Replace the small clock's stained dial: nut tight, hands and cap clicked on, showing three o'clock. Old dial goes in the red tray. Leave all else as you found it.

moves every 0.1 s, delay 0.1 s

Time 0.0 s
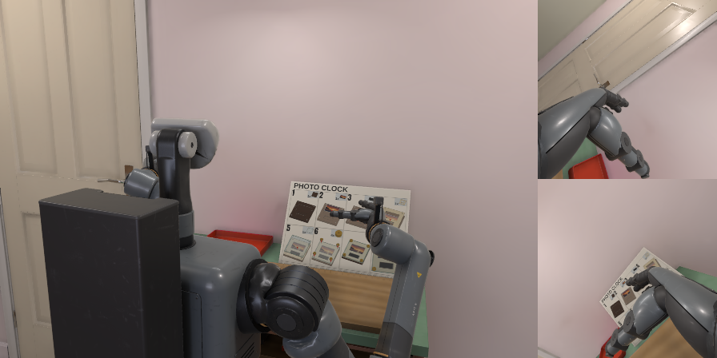C512 R556580529433502574574503567096t517487622i529606624m506607625r482607621e549651430 L429556579563496577577499437096t517513622i529394624m506393625r482393621e399645510

hold
R500499500 L500499500
R500495500e500496500 L500495500e500496500
R500491500e500491500 L500491500e500491499
R500487500e499486499 L500487500e500487499
R500483499e499483499 L500483499e500483499
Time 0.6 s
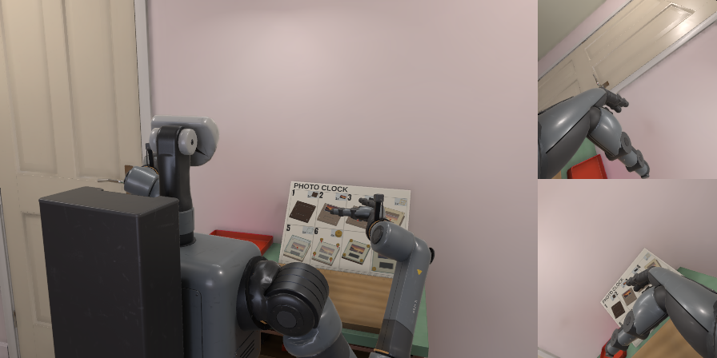C512 R556577530433502574574503567096t517487622i529606624m506607625r482607621e550648430 L429553579563496577577499437096t517513622i529394624m506393625r482393621e399641511

R500479500e501479500 L500479500e500479501
R500475500e503477502 L500475500e501476504
R500473500e504477503 L500474500e502475506
R500477500e502479501 L499477500e501478503
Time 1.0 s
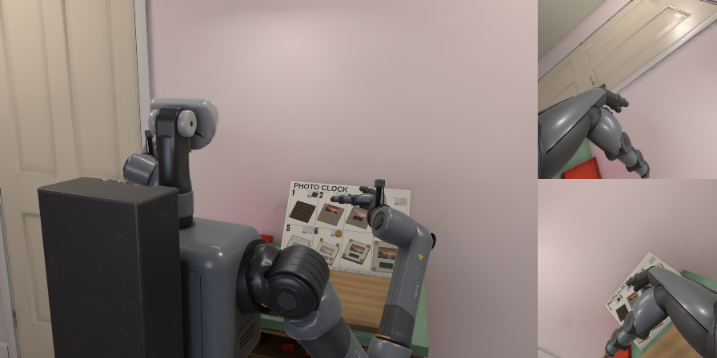C512 R556566529433502574574503567096t517487622i529606624m506607625r482607621e551638431 L429543579563496577577499437096t517513622i529394624m506393625r482393621e399631512

R500480500e500480500 L499479500e500480500
R500480500e499480499 L500480499e499480499
R499479500e499480500 L500479499e500480499
R499479500e500480500 L500479500e500479500
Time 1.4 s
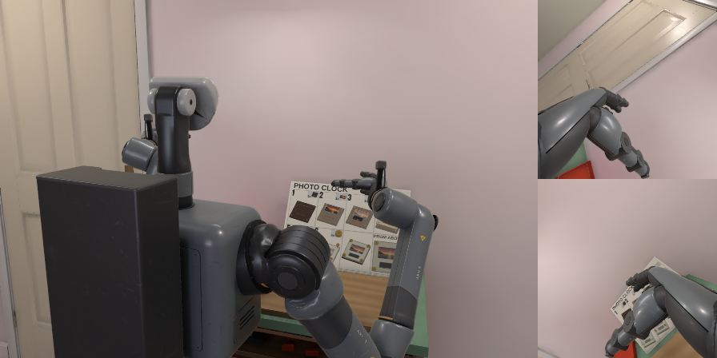C512 R556557530433502574574503567096t517487622i529606624m506607625r482607621e551629431 L429534579563496577577499437096t517513622i529394624m506393625r482393621e399622512

R500480500e499480499 L500480500e500480500
R500480500e500480500 L500480500e500480500
R500480499e500480500 L500480500e500480500
R500481499e499480499 L500480500e500481499
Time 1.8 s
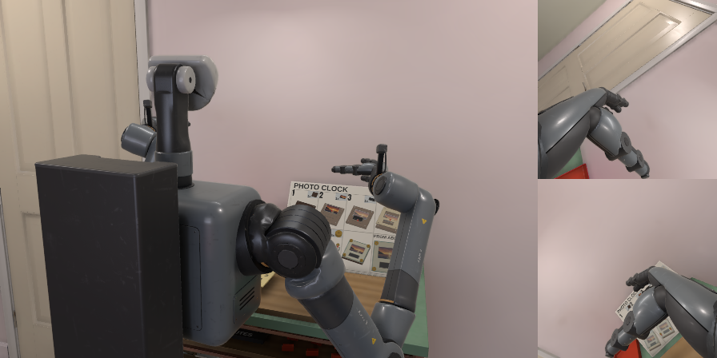C512 R556548530433502574574503567096t517487622i529606624m506607625r482607621e551620431 L429525579563496577577499437096t517513622i529394624m506393625r482393621e399613512

R500480500e500479500 L500479500e500479499
R500480500e499479500 L500480499e499480499
R500479500e500479500 L500480500e500480500
R500480500e500480500 L500480500e500480499
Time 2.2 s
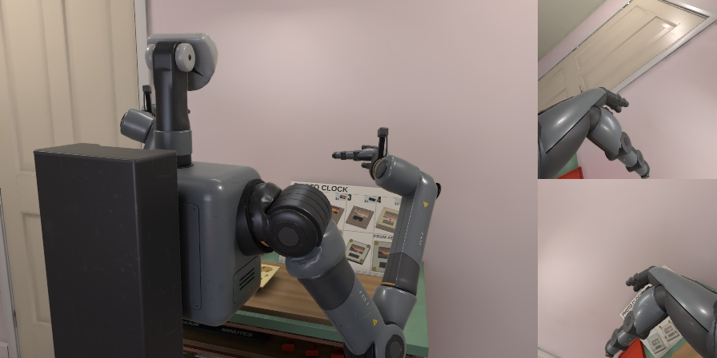C512 R556539529433502574574503567096t517487622i529606624m506607625r482607621e551611430 L429516579563496577577499437096t517513622i529394624m506393625r482393621e399604512

R500480500e500480500 L500479500e500480500
R500480500e500480500 L500480500e500480500
R500479500e500480500 L499480500e500480500
R500480500e500480500 L499480500e500480499
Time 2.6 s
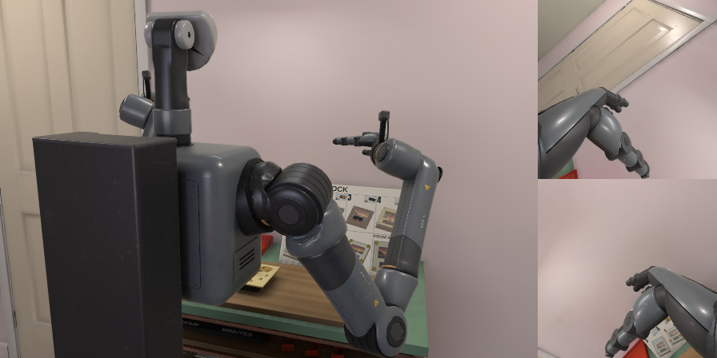C512 R556530529433502574574503567096t517487622i529606624m506607625r482607621e551602431 L429507579563496577577499437096t517513622i529394624m506393625r482393621e399595512

R500480500e500480500 L500480499e500480500
R500481500e499481499 L500481499e500481499
R500480500e499480500 L500480500e500480499
R500480499e499480500 L500479500e500479500
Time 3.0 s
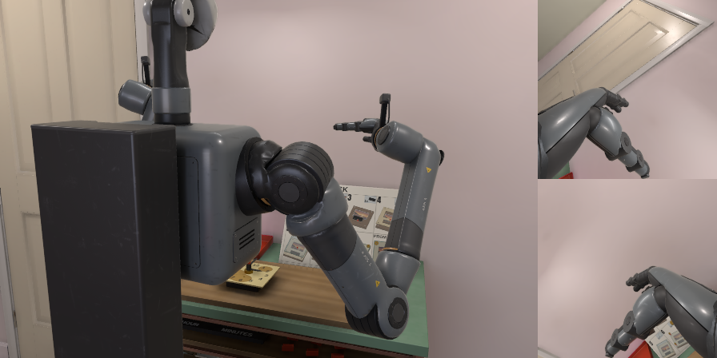C512 R556522530433502574574503567096t517487622i529606624m506607625r482607621e551593430 L429498579563496577577499437096t517513622i529394624m506393625r482393621e399586512

R500480499e500480499 L500480500e500480500
R500482500e499481499 L500482500e499482498
R500485500e496483497 L500486500e498484494
R500490500e496488497 L500490500e499489495
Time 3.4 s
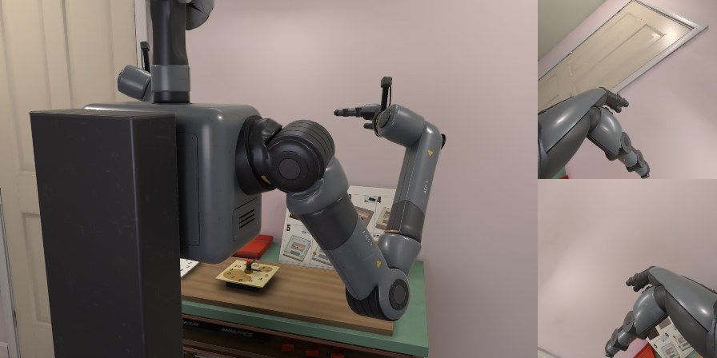C512 R556513529433502574574503567096t517487622i529606624m506607625r482607621e550585430 L429490579563496577577499437096t517513622i529394624m506393625r482393621e399578511

R499495500e498494499 L500495500e500495498
hold
hold
hold
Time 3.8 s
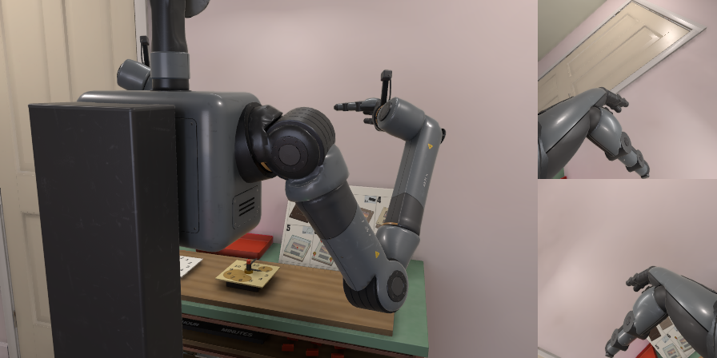C512 R556512529433502574574503567096t517487622i529606624m506607625r482607621e549583429 L429488579563496577577499437096t517513622i529394624m506393625r482393621e399577510

hold
hold
hold
R498498500501499503500
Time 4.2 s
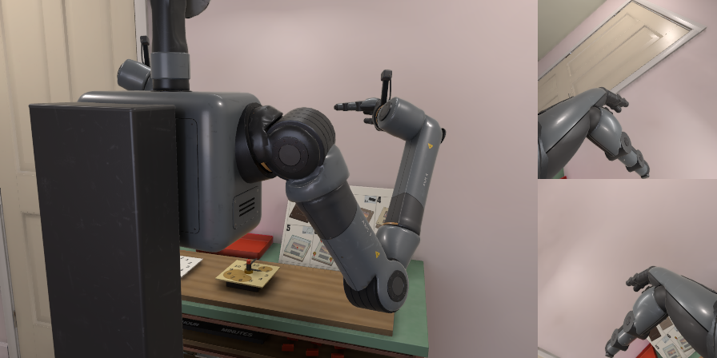C512 R556512529433502574574503567096t517487622i529606624m506607625r482607621e549583430 L429488579563496577577499437096t517513622i529394624m506393625r482393621e399577510

R494497500502498507500e500500497
R489496500503497511500e500501492
R485495500503495516500e499501491
R482494499504493522500e497502489
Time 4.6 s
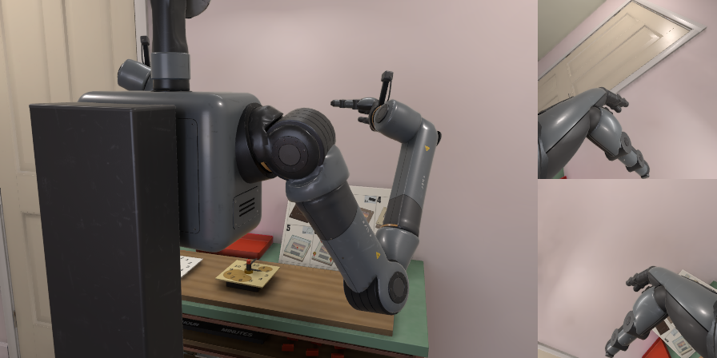C512 R551510529430488571570513571096t517487622i529606624m506607625r482607621e549584427 L429488579563496577577499437096t517513622i529394624m506393625r482393621e399577510

R480494498505492528500e496503487
R480494497504490533500e495504485
R482494496503488538500e494503483
R484496495502487544500e493502481
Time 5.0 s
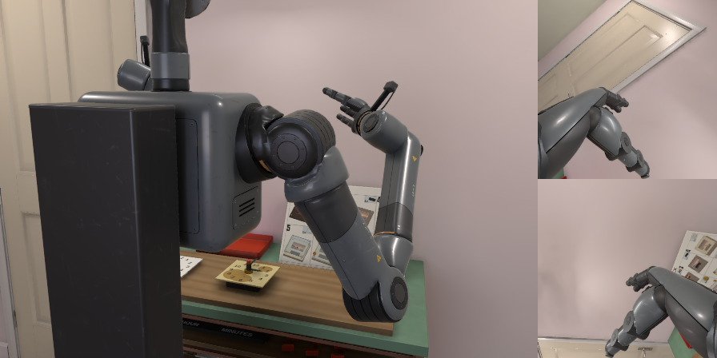C512 R543506528437450559546538580096t517487622i529606623m506607625r482607621e547585421 L429488579563496577577499437096t517513622i529394624m506393625r482393621e399577510

R488500494501486549500e493503478
R493505494499484554500e492502477
R498511495498484558500e491501476
R503519496496484562500e491501475
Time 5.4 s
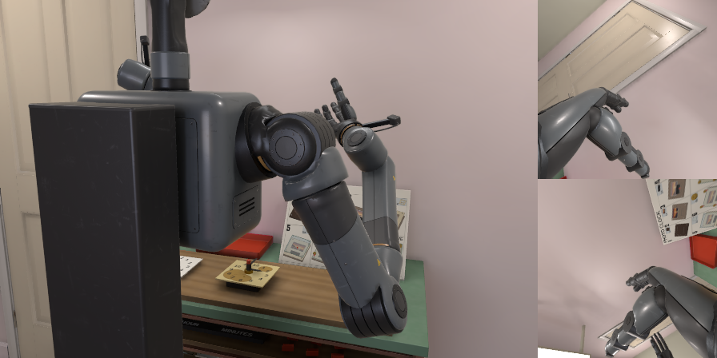C512 R541506525482416551487554583096t517487622i529606623m506607625r482607621e544586411 L429488579563496577577499437096t517513622i529394624m506393625r482393621e399577510

R507528498494484565500e490500475
R508538499493486567500e489498475
R507548499492488569500e489497474
R504557498491490569500e489496475
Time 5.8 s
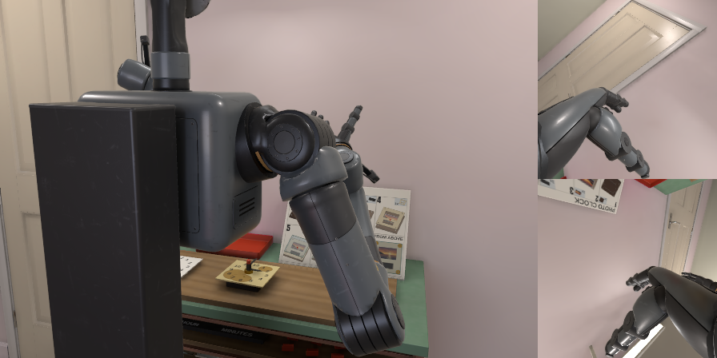C512 R547524525549440563430517570096t517487622i529606623m506607625r482607621e539585399 L429488579563496577577499437096t517513622i529394624m506393625r482393621e399577510

R500564496491493569500e490495475
R495568493490497567500e490493476
R489570489489500563500e491492477
R482569485489503560500e491492478
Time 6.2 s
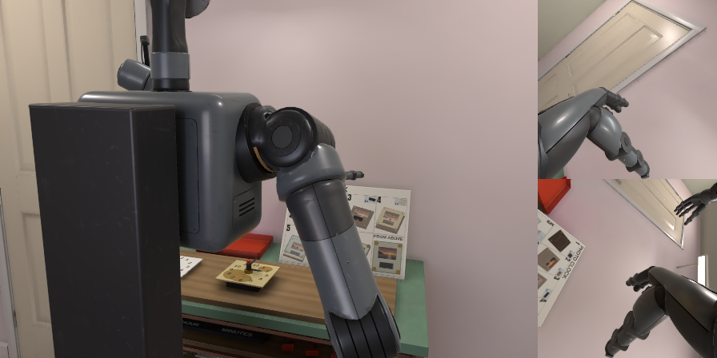C512 R545556522569517570441457569096t517487622i529606623m506607625r482607621e534583389 L429488579563496577577499437096t517513622i529394624m506393625r482393621e399577510

R478565482488507555500e492492481
R475559479488509550500e493492483
R474553477488509544500e494492484
R474546477489510538500e495493486
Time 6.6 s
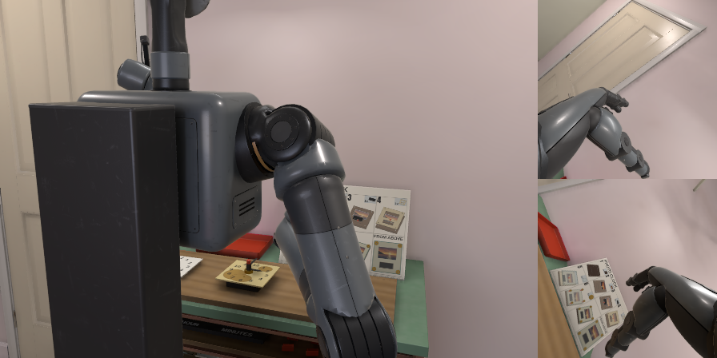C512 R534585512541574554492444582096t517487622i529606623m506607625r482607621e530579380 L429488579563496577577499437096t517513622i529394624m506393625r482393621e399577510

R476537478489510531500e496494489
R480529481491508524500e496495491
R484520485493506518500e497496493
R489513490495504512500e499497496
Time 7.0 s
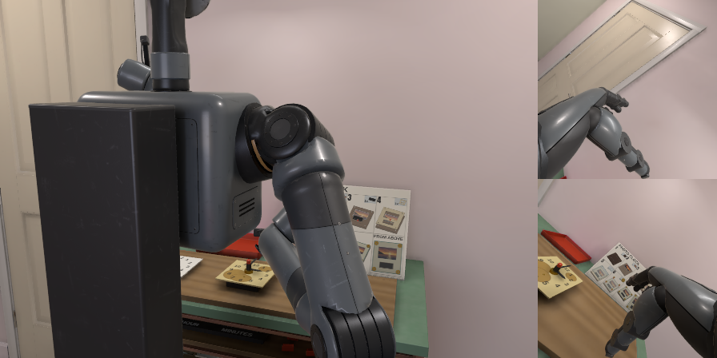C512 R524599503515591539522459588096t517487622i529606623m506607625r482607621e528577376 L429488579563496577577499437096t517513622i529394624m506393625r482393621e399577510

R495506495497502506500e500499499
R498502498
hold
hold
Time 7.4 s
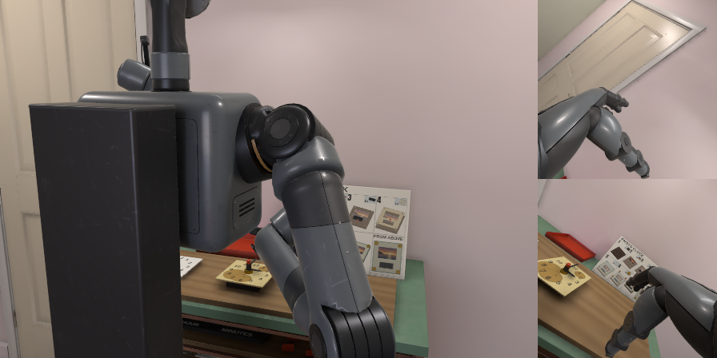C512 R522600501510593536526463589096t517487622i529606623m506607625r482607621e528577375 L429488579563496577577499437096t517513622i529394624m506393625r482393621e399577510

hold
L502500500500501502500
L510503501501503506500
L522507501503506514500
L535513502504509522500
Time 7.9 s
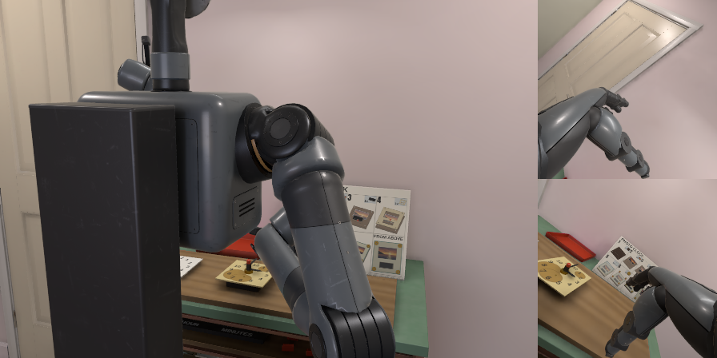C512 R522600501510593536526463589096t517487622i529606623m506607625r482607621e528577375 L432489579566499575575504434096t517513622i529394623m506393625r482393621e396577510

L546522501506513529500e484501492
L554532498508517534500e481502489
L561545494509521538500e475500487
L563558489511524540500e471498485
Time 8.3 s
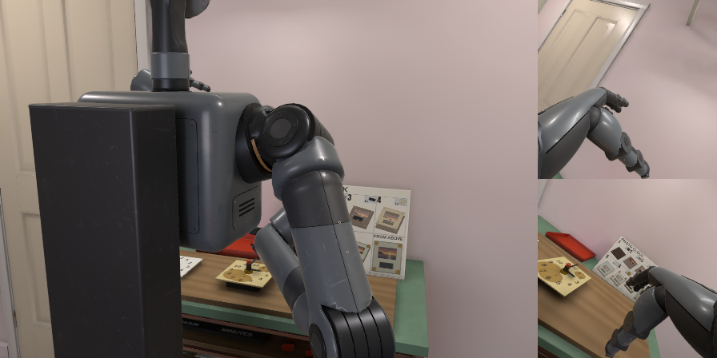C512 R522600501511593536526463589096t517487622i529606623m506607625r482607621e528577375 L453502579575526561549541423096t517513622i529394623m506393625r482393621e388577506

R500500500 L561571482512527540500e469496483
L555582473513530538500e468494482
L546589466513531534500e468493482
L535592460513531529500e468490482
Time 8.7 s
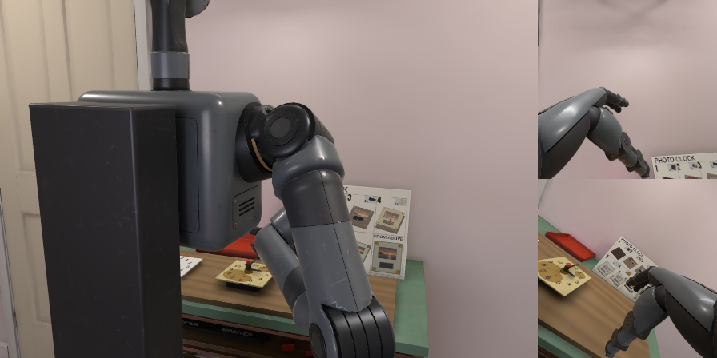C512 R522600501511593536526463589096t517487622i529606623m506607625r482607621e528577375 L479535569569561538484565426096t517513622i529394623m506393625r482393621e375575498

L524591454512531524500e469487482
L513586452510529519500e472486483
R500500500 L504578451509526514500e475485486
L498568454507522510500e477485488
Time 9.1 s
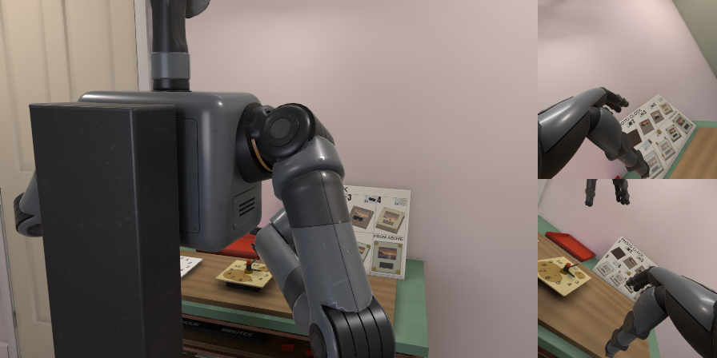C512 R522600501511593536526463589096t517487622i529606623m506607625r482607621e528577376 L488574549558578522435561455096t517513622i529394623m506393625r482393621e364570490

L493556459505517506500e481485490
L492543465504513504500e485487493
L492531473503510502500e489490496
L494520483501506501500e493493498
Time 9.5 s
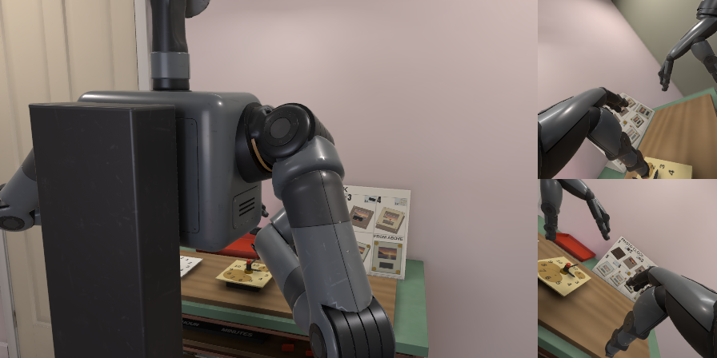C512 R522600501511593536526463589096t517487622i529606623m506607625r482607621e528577376 L485596531556582515422558477096t517513622i529394623m506393625r482393621e357565486

L497510492500503501500e497496500
Le499498501
hold
hold
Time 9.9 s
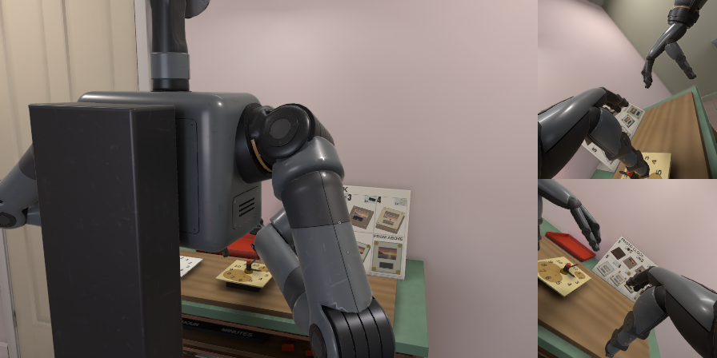C512 R522600501511593536526463589096t517487622i529606623m506607625r482607621e528577376 L484600528556582513420557481096t517513622i529394623m506393625r482393621e356564485

hold
B500500501
B500500510
B500500525
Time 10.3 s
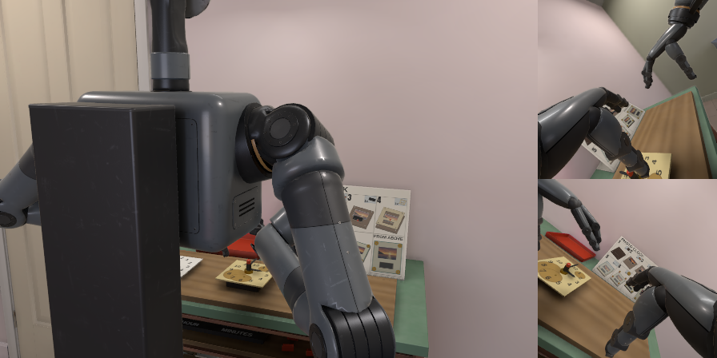C512 R522600502510593536525463589096t517487622i529606623m506607625r482607621e529577376 L483600528556582514420557480096t517513622i529394623m506393625r482393621e356564485

B500500544
B500500558
R498500501 L498500500 B500500565
B500500566
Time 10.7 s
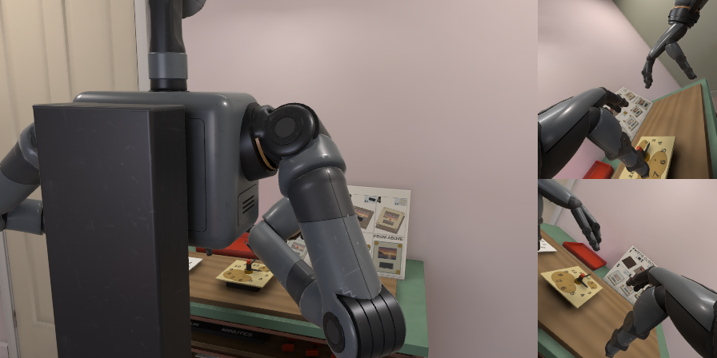C512 R509600511504593537511463592096t517487622i529606623m506607625r482607621e535577388 L466600532553582522425557468096t517513622i529394623m506393625r482393621e348564469

B500500562
B500500553
B500500538
B500500519
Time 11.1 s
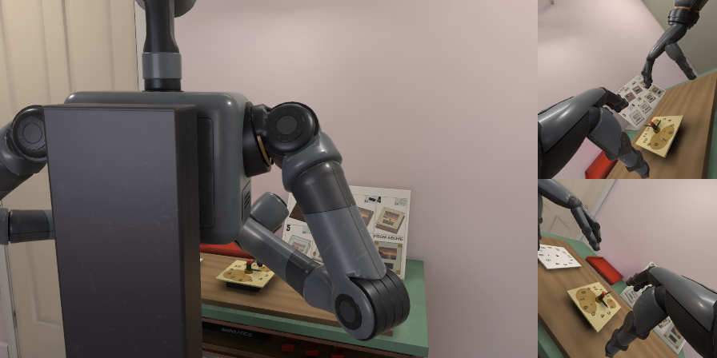C512 R494600519498593537496463593096t517487622i529606623m506607625r482607621e540577402 L449600532549582531431557456096t517513622i529394623m506393625r482393621e342564451

R501500500 L501500500 B504500503
R502500499 L502500500 B517500494
L502500502 B532500489
B545499486
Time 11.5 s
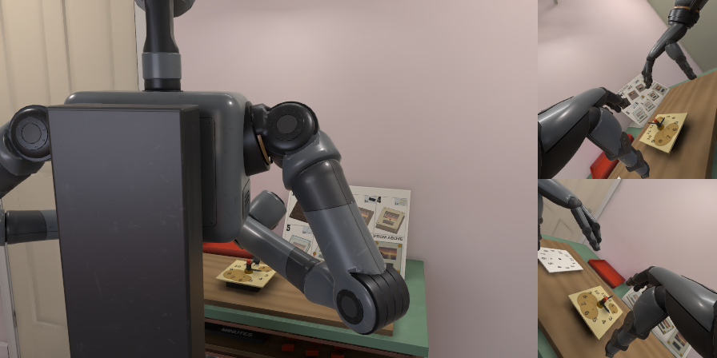C512 R495600524499592538496462592096t517487622i529606623m506607625r482607621e541577408 L450599537549582531431558457096t517513622i529394623m506393625r482393621e343564458

B549499485
B546499488
R500499499 B535500492
B519500496
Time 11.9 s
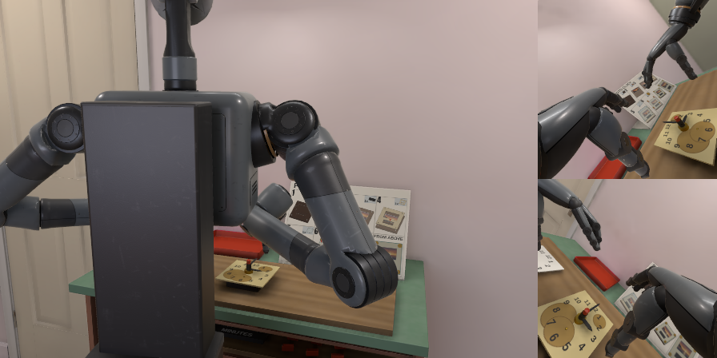C512 R501601545500593537500463593096t517487622i529606623m506607625r482607621e542577424 L457601560550582528429557459096t517513622i529394623m506393625r482393621e346564482

hold
hold
hold
hold
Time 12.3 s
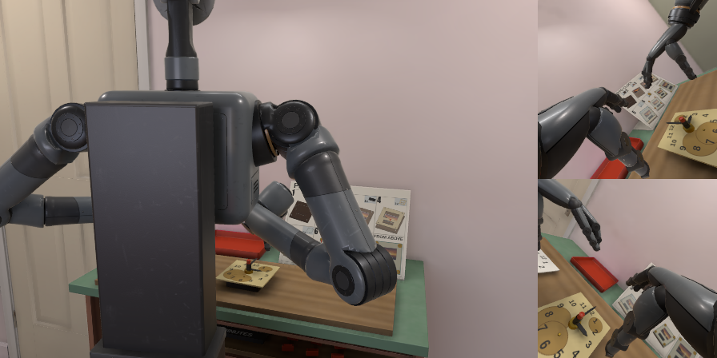C512 R501600544500593538500462593096t517487622i529606623m506607625r482607621e542577425 L457600559550582529429557460096t517513622i529394623m506393625r482393621e346564483

hold
hold
hold
hold
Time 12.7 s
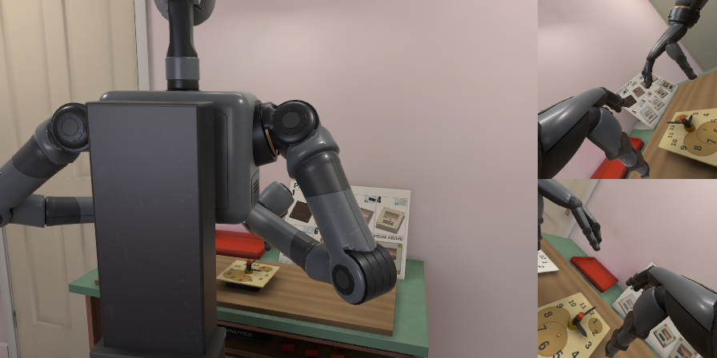C512 R501600545500593537500463593096t517487622i529606623m506607625r482607621e542577425 L457600560550582528429557459096t517513622i529394623m506393625r482393621e346564483

hold
hold
Lt507496501i500497499m500499500
Lt537474501i501488494m500491498r500496499
